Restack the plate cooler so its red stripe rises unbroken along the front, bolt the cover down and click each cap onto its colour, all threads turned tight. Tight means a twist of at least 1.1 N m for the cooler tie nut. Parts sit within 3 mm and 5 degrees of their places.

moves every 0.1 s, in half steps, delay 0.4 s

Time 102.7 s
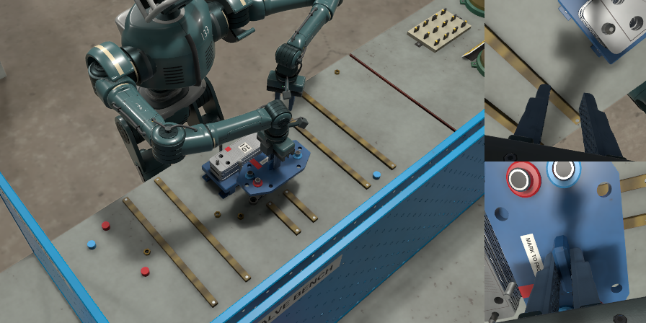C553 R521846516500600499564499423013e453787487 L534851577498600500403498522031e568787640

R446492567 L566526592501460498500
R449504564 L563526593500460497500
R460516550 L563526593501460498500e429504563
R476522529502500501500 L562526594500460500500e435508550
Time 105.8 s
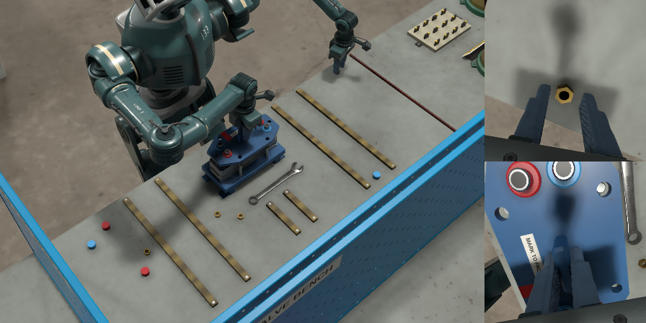C553 R500849541500600499563499423013e452788485 L588883651500600500442500419031e532795689

R499504502
hold
hold
hold
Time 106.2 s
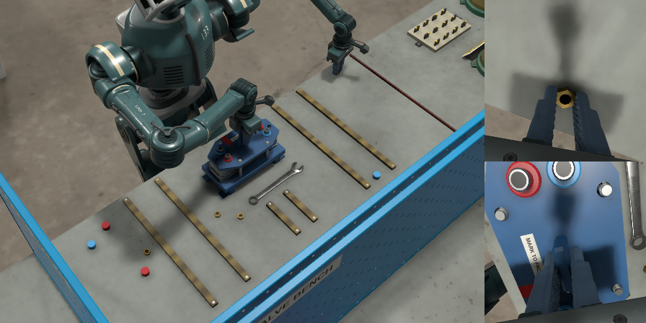C553 R501855542500600499564499423013e452791486 L587886651501600499439500420017e532795688

R500500500500500500516
hold
hold
hold
R494494495 L498488496
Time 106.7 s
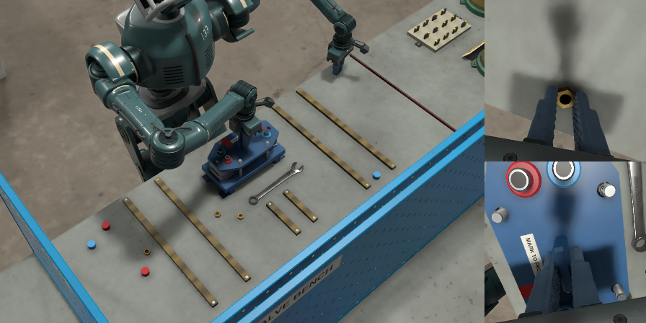C553 R501856542500600499563499423013e452792486 L587886651501600499439500420017e532795688

R488476490500498500500 L493468489
R478464479500488500500 L482450472500494500500
R467462467500476500500 L463442448502486501500e485498508
R462470452500468500503 L450444426502482501500e489500507
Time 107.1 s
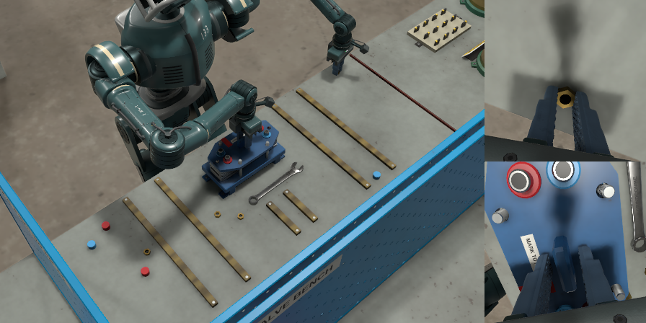C553 R501856542500600499563499423029e452792486 L587886651501600499439500420017e533794688

R464478443500464500500 L443454415499480502500e500504500
R471488439500462500500 L441462411499480502500
R476496435500462500500 L440468410499480502500
R481506432499464502500 L440468410500480500500
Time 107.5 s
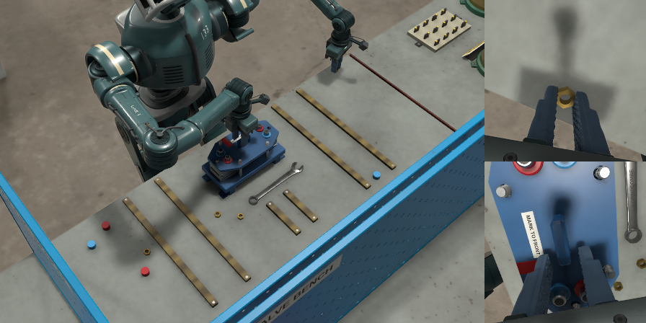C553 R497850538500600499570499428029e447788482 L583877646500600499443500418017e530794690

R483516431499464502500e447502482 L440470410500480500500
R484524435500462500500e452508486 L440470410500480500500
R485530437500462500500e453512487 L440472410499480502500e560502454
R485540443500462500500e461518491 L438472412499478502500
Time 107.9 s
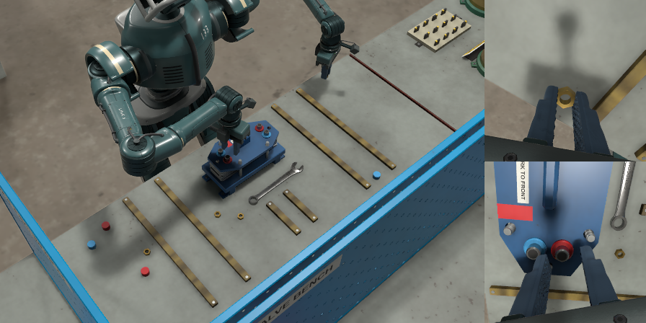C553 R490847525501600499586499449032e434787476 L571869628500600499455500411017e532794689

R484546447500464500500 L437472410499478502500
R483550455500464500500 L437470410500480500500
R484556460500462500500 L436470412500480500500
R486560464500462500500 L434470413500480500500
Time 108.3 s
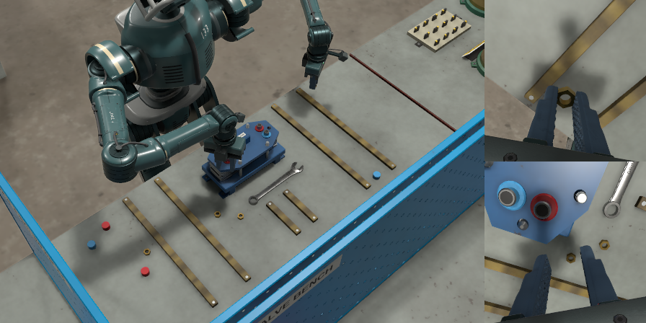C553 R487851512500600499596499473032e423788472 L558863609500600500468500405017e543793681

R486562470500462500500 L432470416499478502500e558476381
R488564474498464499500 L426472420499478502500e549470374
R488566480498464499500 L423470424500480500500
R492558485500468500500 L416470432500480500500
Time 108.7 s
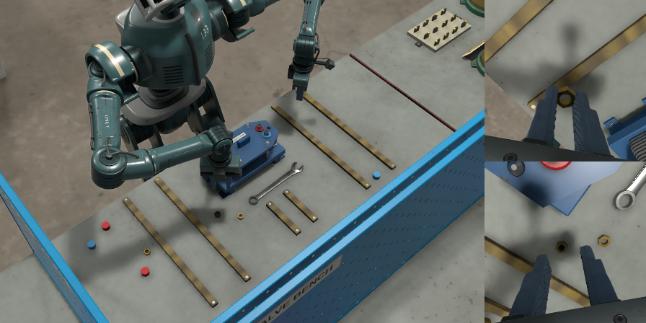C553 R483862502500600500600500500032e416793471 L545857591500600500482500402017e558791664

R496548492500474500500 L408470441499480502500
R500530497500484500500 L403478450499480502500
L401490456499480502500e484482364
R500502500500498500500 L415508465499482502500e480492384
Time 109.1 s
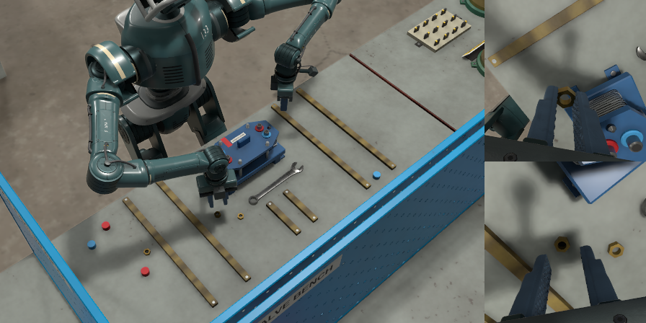C553 R481875496500600499597500526032e413799471 L530851574499600501496501400017e569785637

L446530478499484502500e482508425
L475536489
L491520498500496500500
hold
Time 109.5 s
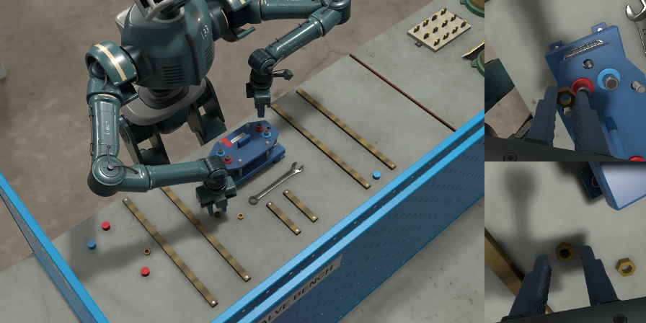C553 R480882495500600499592500538032e414802471 L510846564499600501510501401017e569781609

hold
hold
L503502500500494500500
L503506500500486500500
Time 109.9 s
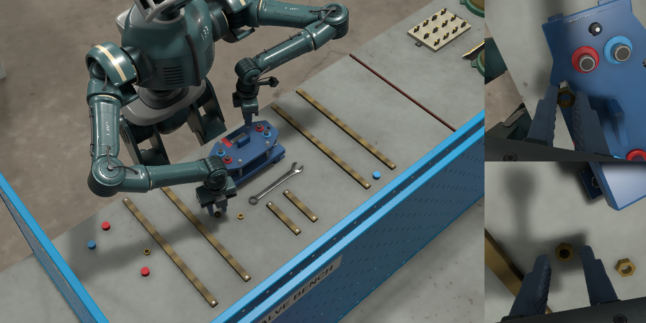C553 R480882495500600500592500539032e414802471 L502851561498600501518501402017e567783598

L503508500500484500500
L500510500499486502500
L500514500
L500516500500496500500
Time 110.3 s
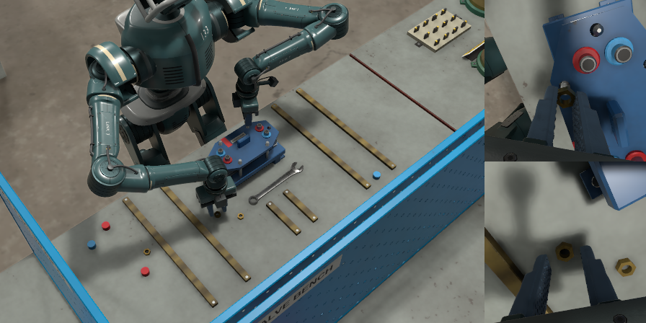C553 R480882495500600499592500539032e413802471 L502852561499600501520501402017e567783598

L500516500
L500514500500506500500
L500510500500544500500
L502508501500584500500
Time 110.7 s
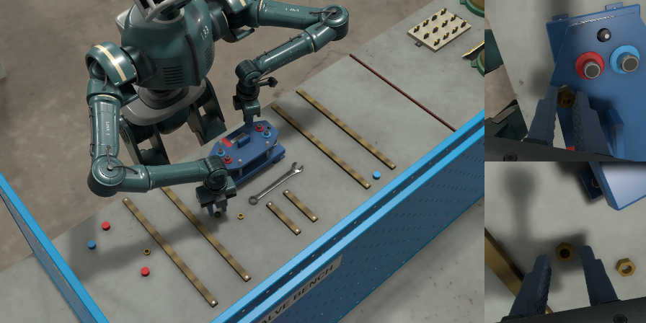C553 R480882495500600500592500539032e413802471 L502854561498600500528501404017e567785598

L502508501500608500500e498492499
Re503494500 L502508501500612500500e498490496
L503508500500612500500e497496497
L503508500500612500500e497498497
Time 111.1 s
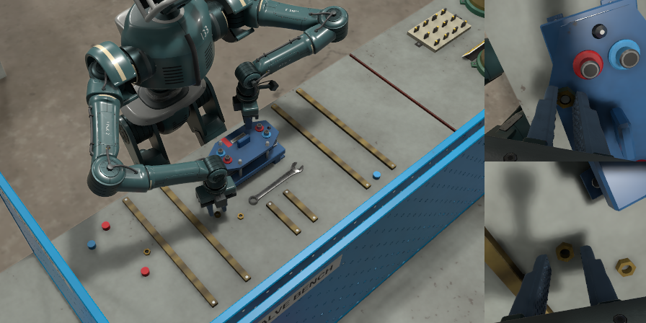C553 R480882495500600499592500539032e413802471 L502855561498600500510500400017e567786598

L503508500501612498500e500498497
L502508501501614498500e500492494
L503508500500614500500
L503508500500612500500
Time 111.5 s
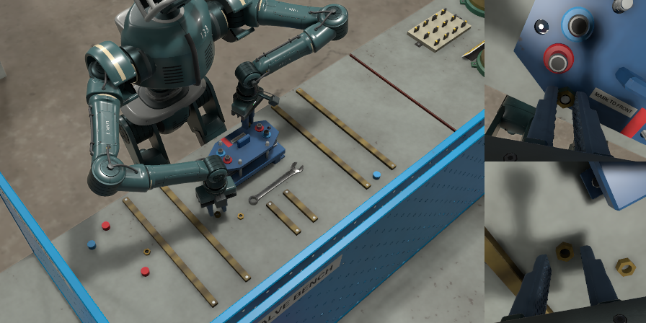C553 R480882495500600499592500539032e414802471 L502856561498600500437499422017e567784597

L503508500501612498500
L503508500501612498500
R500500500 L503508500501612498500e497494495
L503508500500612500500e497490497
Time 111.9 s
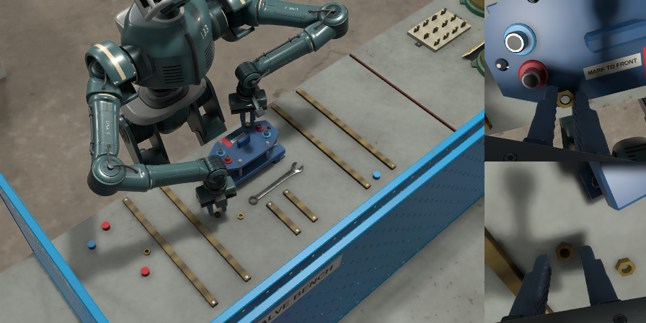C553 R480882495500600499592500539032e414801471 L502856561498600500400498491017e566782597

L503508500500612500500
L503508500501612498500
L503508500501612498500
L503508500500614500500
